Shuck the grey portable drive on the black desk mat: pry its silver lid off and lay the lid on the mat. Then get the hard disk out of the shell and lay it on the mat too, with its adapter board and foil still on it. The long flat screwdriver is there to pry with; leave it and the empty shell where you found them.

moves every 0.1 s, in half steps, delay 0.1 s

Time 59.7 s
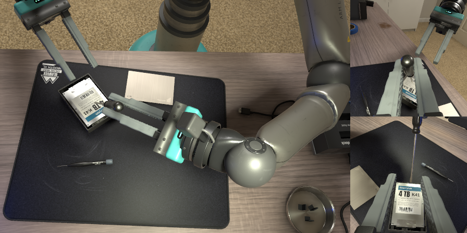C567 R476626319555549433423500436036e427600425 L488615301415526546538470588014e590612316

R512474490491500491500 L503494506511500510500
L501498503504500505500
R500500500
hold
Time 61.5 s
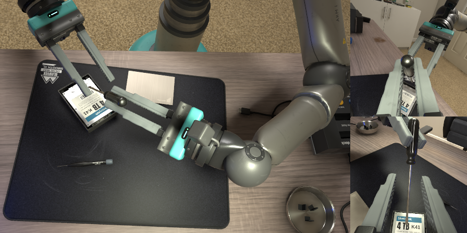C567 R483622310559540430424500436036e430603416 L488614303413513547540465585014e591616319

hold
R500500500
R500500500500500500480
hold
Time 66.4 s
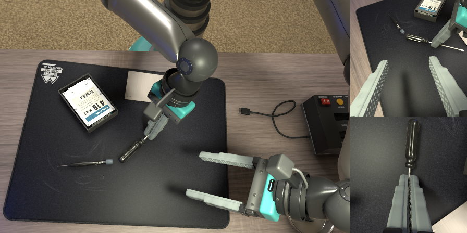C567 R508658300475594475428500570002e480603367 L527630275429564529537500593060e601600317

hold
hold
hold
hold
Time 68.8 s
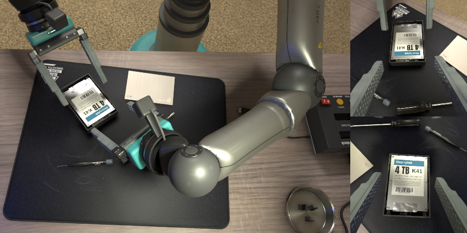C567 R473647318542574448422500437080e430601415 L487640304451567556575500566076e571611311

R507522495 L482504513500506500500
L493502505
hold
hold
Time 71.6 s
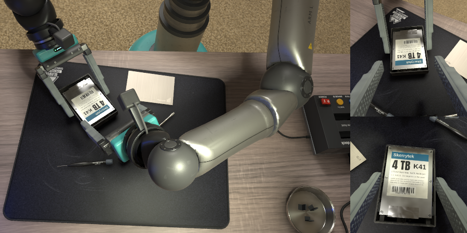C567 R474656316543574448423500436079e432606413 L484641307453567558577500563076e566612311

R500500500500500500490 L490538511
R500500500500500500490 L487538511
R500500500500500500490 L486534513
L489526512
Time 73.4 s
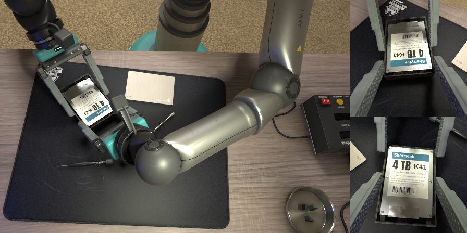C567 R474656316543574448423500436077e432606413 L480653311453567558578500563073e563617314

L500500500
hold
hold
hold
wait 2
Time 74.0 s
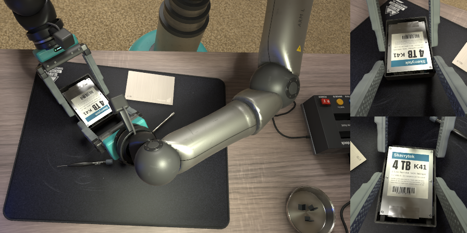C567 R474656316543574448423500436077e432606413 L480653311453567558578500563073e563617314

R500504500 L502500501500500500460
R500506500 L502500501500500500460
R500510500 L500500500500500500460
R500514500 L500500500500500500490
L500500500500502500490
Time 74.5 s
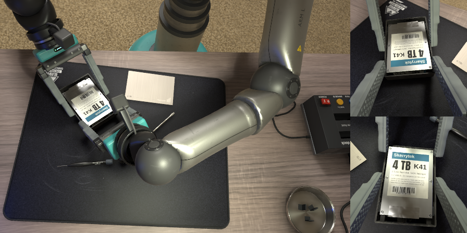C567 R474656316543574448423500436077e432606413 L480653311453567558578500563069e563617314

L500500500500502500490
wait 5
L500498500498500499500
L500496500497500496500
L499494502496500495500
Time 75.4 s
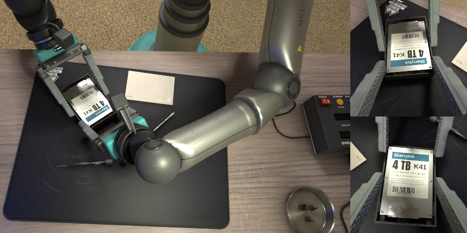C567 R474656316543574448423500436077e432607413 L480653311454568557578500563069e564617314

L499492502494500495500
L499488502494502495500
L496486503494502495500
L498484504494502495500
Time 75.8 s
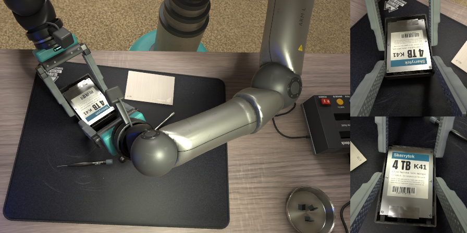C567 R474656316544573447423500436077e432607413 L480653311457573553578500563069e564616314

L498484504495500497500
hold
L496488503502502501500
hold
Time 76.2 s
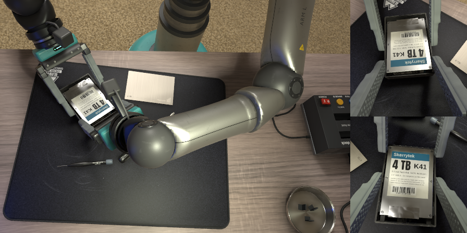C567 R474656316544573447423500436077e432607413 L480652311459576550577500563069e564615313

L496488503
hold
L496486503
R499520502 L498484504
L498482504
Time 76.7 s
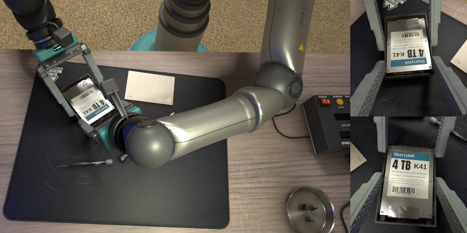C567 R474656316544573447423500436077e432607413 L480652311460576550578500563069e563615313

R499522502 L498480504
R497524501 L497480501
L497480501
R497526501
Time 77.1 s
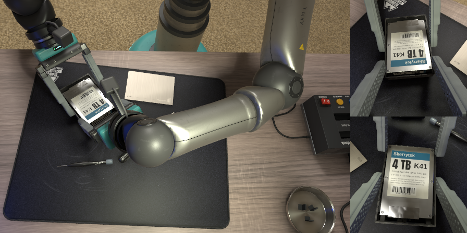C567 R474655316544572447423500436077e432607413 L480651311459576550578500563069e563614313

hold
L499484502
hold
hold
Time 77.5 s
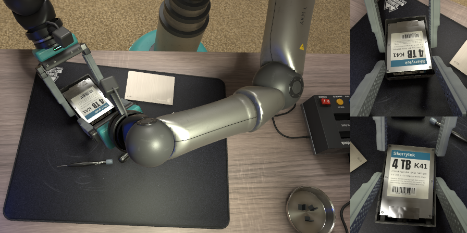C567 R474656316544572447423500436077e432607413 L480651311459576550578500563069e563614313

R499524502 L499490502
L500496500
R499522502 L502502501
R497520501 L502504501502502501510
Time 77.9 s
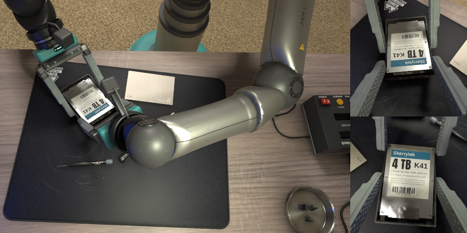C567 R474656316543573447423500436077e432607413 L480651311459576550578500563069e563614313

L501502503500502500506
R496516503
hold
L498502499502500501500
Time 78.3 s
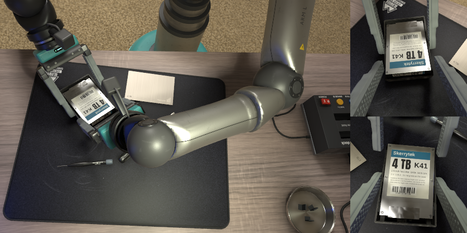C567 R474656316543574448423500436077e433607413 L480651311459576551578500562075e563615313

L494504503506500505500
L491508509511500508500
L490510511513500509500
L490510511511500510500
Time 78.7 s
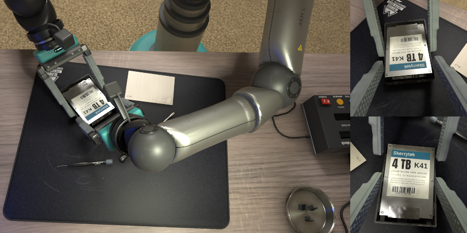C567 R474656316543573448423500436077e433607413 L479652313456571555578500562075e563616314

L493506505506500505500
hold
hold
hold
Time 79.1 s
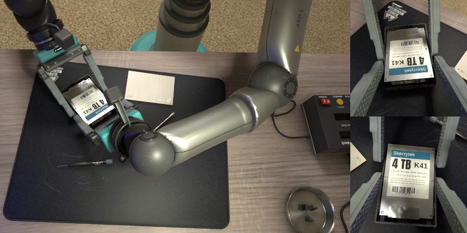C567 R474656316543573448423500436077e433607413 L478653314454567558578500562075e563618315

R498518504 L501500498500500500460
R498520504 L501500498500500500460
R498522504 L498500499500500500460
L502502501500500500490
L502502501500500500490
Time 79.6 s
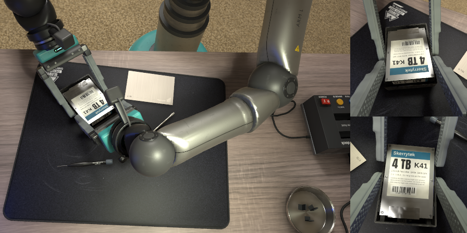C567 R474656316543573447423500436077e433607413 L478653313453567558578501562069e563618315

L502502501500500500490
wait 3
L499498502497500496500
L499494502495500493500
L499490502493502492500
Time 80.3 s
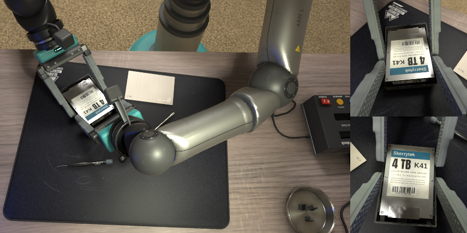C567 R474656316544573447423500436077e433607413 L478653313454569556578501563069e563618315

L498486504492502494500
L498484504492502494500
L498486504494502495500
hold
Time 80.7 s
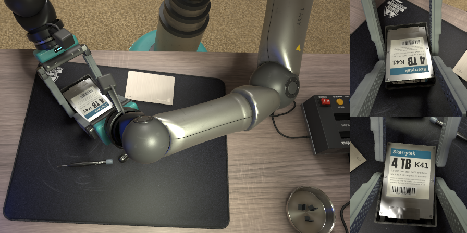C567 R474656316544573447423500436077e433607413 L478652314458574552578501563069e562616314

hold
L499492502
hold
hold
L504492497
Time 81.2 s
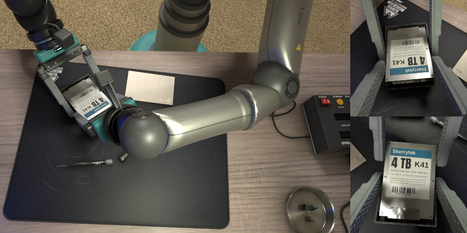C567 R475656316544573447423500436077e433607413 L478651314459576551578500563069e562615313

L507492495502500501500
L512492495502494501500
R496522503 L516492495502488501500
L512492490503496499500
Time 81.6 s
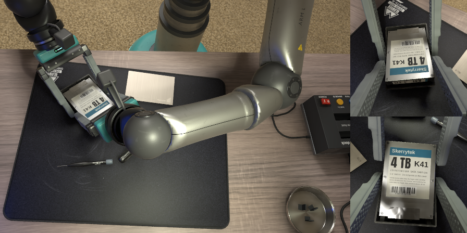C567 R475656316544573447424500436077e433607413 L478651314458576550577501564069e563616313

L505492487501510498500
L500492482501518498500
L500492482500518500500
L507492486500504500500
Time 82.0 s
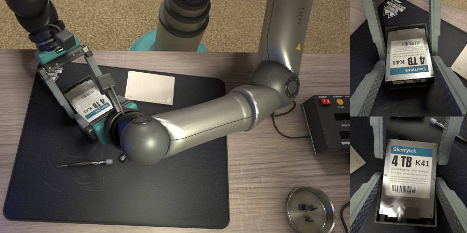C567 R475656315543573447423500437077e433607412 L478650313460575552579500561069e561615313

L514492491497492501500
L519492494498484499500
L520492492500484500500
L514492487501496498500
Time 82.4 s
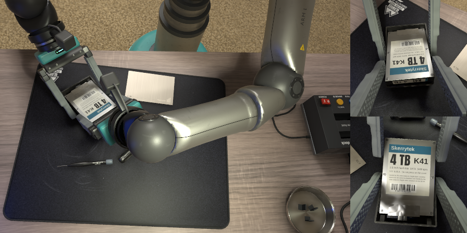C567 R475656315544572447423500436077e433607412 L480650313457575550576501565069e564615313

L507494481501510498500
L501492476499516497500
L501492476498518499500
L501492480497512501500
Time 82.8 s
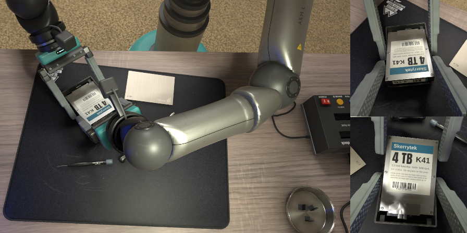C567 R476656315544572447423500436077e433607412 L479650311461575554580499559069e562614313

hold
hold
L513492489496494500500
L518492491496486500500
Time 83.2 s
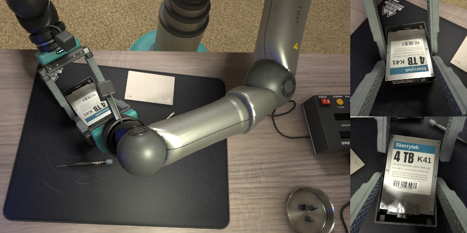C567 R475656315543572446422500437077e433607412 L479650311462575555582500557069e559613312

L522492493498480499500
L521492495498484499500
L512494490499498497500
L504494484501510498500
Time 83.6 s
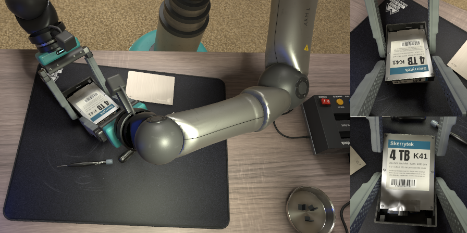C567 R476656315544572447424500436077e433608412 L481649311456575549575501566069e566615313

L498494478501518498500
L498492478499518497500
L499492484498510499500
L502494488497504501500
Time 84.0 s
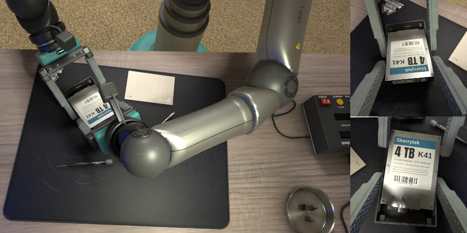C567 R476656315544572446423500436077e433608412 L480649309462575555582499558069e560613312

hold
hold
L508492493500494500500
L522484484502488501500
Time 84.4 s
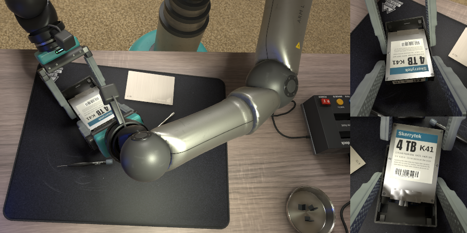C567 R475656315544572446423500436077e433608412 L481648308463575554583500556069e559612312

L531478475513488509500
L534474470524488519500
L553480460525484522500
L572486452519478519500
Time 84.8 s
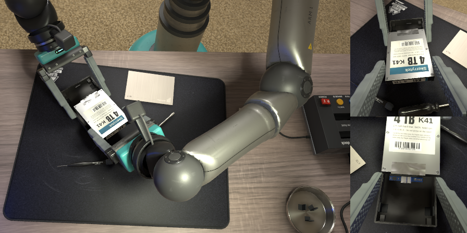C567 R475656315544572446423500436077e433607413 L486644303454568557577500563069e566612312

L588498449511472513500e588500512
R493518510 L595506448506470505500e597490517
R495500506504500502500 L598508450503470504500
R496482503502502501500 L598508450503470504500
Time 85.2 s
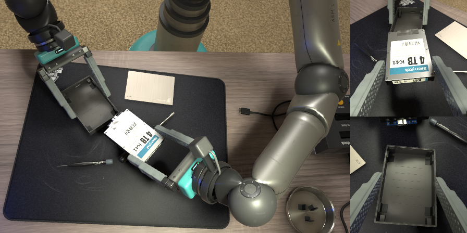C567 R475656315544572446423500436077e433608413 L504644292436557552564500577069e584612314

R501472494500514500500 L597508451503470504500
R505474487500530500500 L591512455501472503500
R502486488500546500500 L569522466502478501500
R498494490499556502500 L542532479502488501500
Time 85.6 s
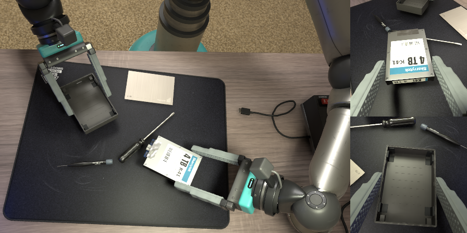C567 R475652314535573441414500449077e432606413 L527646281424555536543500590069e600609320

R496498491500562500500 L519538490502494501500
R496496491498564499500 L505538498500498500500
R495498493498564499500 L500526500
R495498493499564502500
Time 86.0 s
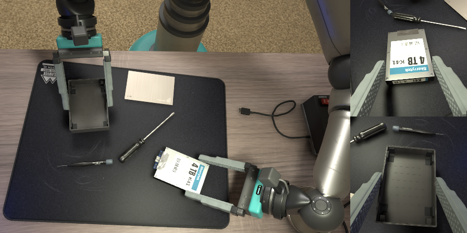C567 R475651312510573432401500485077e434610411 L531653279423554533539500592069e602610321

R495498493500564500500
R496498495500564500500
R496500498500564500500e550514438
R499502502502562501500e543486430
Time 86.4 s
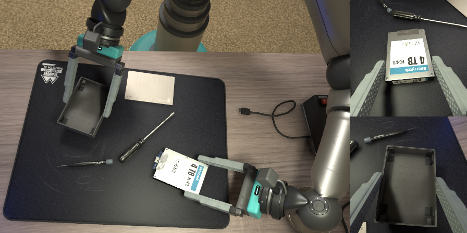C567 R474651311475572436407500536077e444618402 L531654279423554533539500592069e601611321

R499502502501562503500e541468426
R498504504499558502500e540462431
R501514503500542500500e533472450
R502524501500526500500e523482469 L499500502
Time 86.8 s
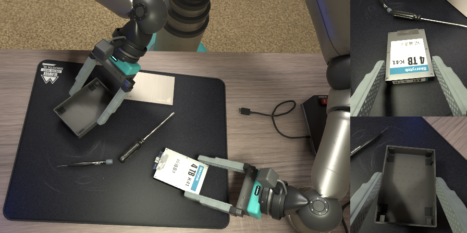C567 R474652311450572452431500572077e453613387 L531654279423554533539500592069e601611321

R500526500501512498500e510490485
R500520500e503494495
R500512500
hold
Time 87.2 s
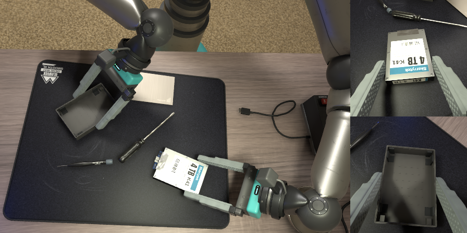C567 R474656311446572456437500578077e456610383 L531654279423554533539500592069e601611321

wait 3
L500502500
L500506500
L500508500
L500506500
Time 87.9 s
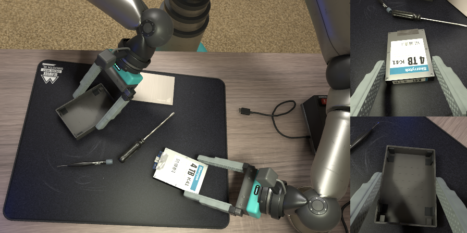C567 R474656311446572456437500578077e456610383 L531655279423554533539500592069e601611321

L500506500
L500508500
R500500500500500500500 L500500500
hold
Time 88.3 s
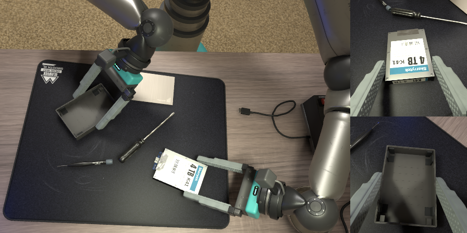C567 R474656311446572456437500577077e456610383 L531656279422554533539500592069e600612321

hold
hold
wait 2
R500500500500500500510 L500498500500500500511
hold
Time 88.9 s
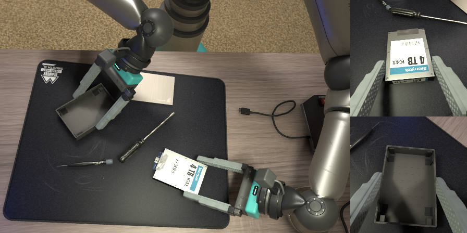C567 R474656311446572456437500577077e456610383 L531656279423554533539500592069e600611321

hold
hold
hold
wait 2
R500480500e495480493 L509482496
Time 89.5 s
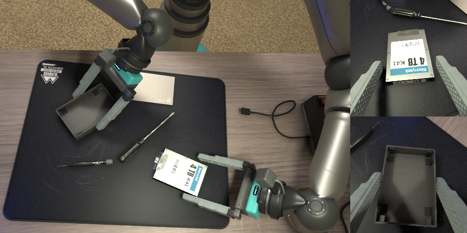C567 R474656311446572456437500577080e456611383 L531656279423554533539500592080e600611321

R500460500e489458486 L520462492
R500450504503494499500e478446491 L529448488497500496500
R501450512507484495500e465440502 L532444485495500488500
R499446524514468489500e447424520 L540434485488500471500
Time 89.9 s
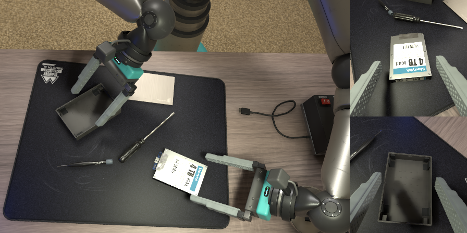C567 R474649312447572455436500576080e453603381 L534650277423555532539500592080e603608321

R501440537521456486500e434422540 L545430483482500457500
R503440542522450484500 L541442485483500459500
R504444540522450484500 L532460487489500469500
R503454533518460487500 L517480493495500484500
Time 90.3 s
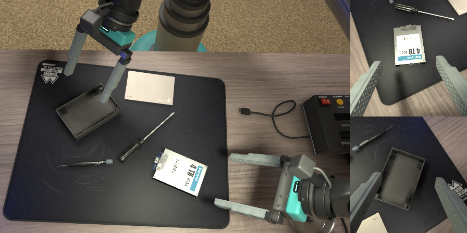C567 R474637319467582453416498555080e441589389 L543636274440576525539501592080e608595319

R501468523514472491500
R501484512507486495500
hold
hold
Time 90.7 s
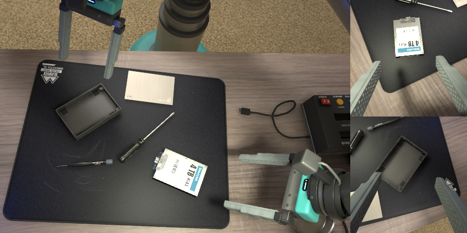C567 R475630324483588456406500535080e435584396 L545633273446581523539500592080e608593319

hold
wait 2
L497500501
hold
hold
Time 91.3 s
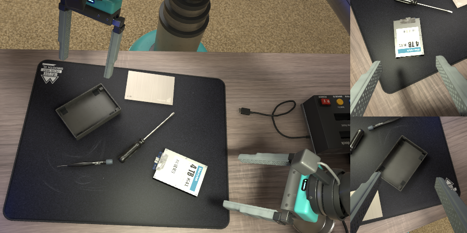C567 R475630324484588456406500535080e435584396 L545633273446581523539500592080e607593319

hold
hold
hold
hold
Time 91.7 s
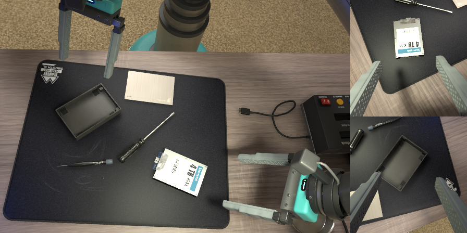C567 R475630324484588456406500535080e435584396 L545633273446581523539500592080e607593319

hold
hold
hold
hold
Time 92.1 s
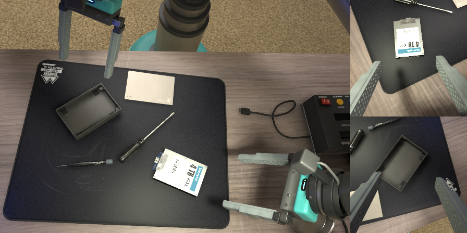C567 R475630324484588456406500535080e435584396 L545633273446581523539500592080e607593319

done
